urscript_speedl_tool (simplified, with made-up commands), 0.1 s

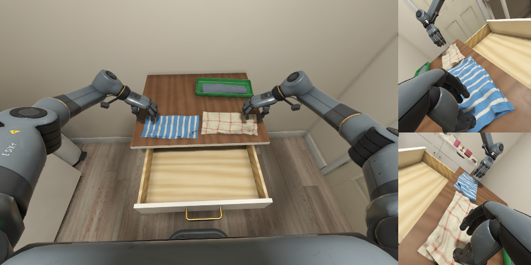R 254 566 504, -5 100 2, -99 -5 12, 36, tips 17 20 123, 26 73 124, 6 73 124, -15 73 121. L -250 580 510, 3 100 0, -100 3 2, 34, tips 17 -22 123, 26 -72 125, 6 -72 125, -15 -72 121. Base. Head -2 54. Camera 1441, 0 81 59, 100 0 0

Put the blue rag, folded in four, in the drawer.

right: speedl(in_tool([-0.007, 0.002, 0.005, 0.05, 0.04, -0.09]), a=5)
right: rq_move(160)
right: set_thumb([0.000, 0.000, 0.000])
right: set_index([0.000, 0.000, 0.000])
right: set_middle([0.000, 0.000, 0.000])
right: set_ring([0.000, 0.000, 0.000])
left: speedl(in_tool([0.000, 0.000, 0.000, 0.00, 0.00, 0.00]), a=5)
left: rq_move(166)
left: set_thumb([0.000, 0.000, 0.000])
left: set_index([0.000, 0.000, 0.000])
left: set_middle([0.000, 0.000, 0.000])
left: set_ring([0.000, 0.000, 0.000])
set_base([0.000, 0.000, 0.00])
set_head([0.00, 0.00])
